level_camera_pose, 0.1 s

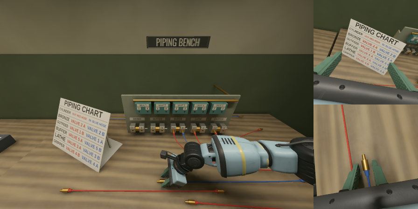R 32 536 245, -50 87 -1, 0 1 100, 30. L -516 153 190, 9 55 83, 99 0 -11, 110. Base. Camera 1404, 0 49 87, 100 0 0
R508634311450587499500501600030 L371538298509555583599500489110 B500500500

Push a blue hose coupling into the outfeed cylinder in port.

hold
